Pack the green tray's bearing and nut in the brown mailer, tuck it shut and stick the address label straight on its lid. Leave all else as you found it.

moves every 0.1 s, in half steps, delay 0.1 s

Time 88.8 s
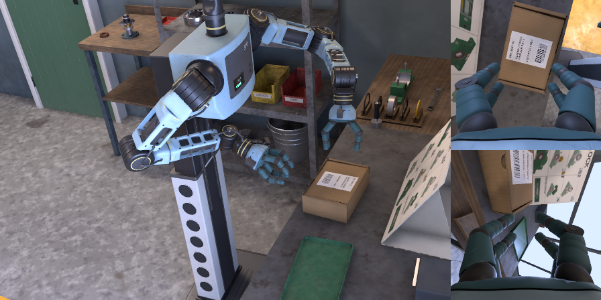C534 R513755591578543454537410478032t518476631i519524631m481524631r481476631e403716584 L561748611490591460405502530079t518548631i519452631m481452631r481548631e560698708

done
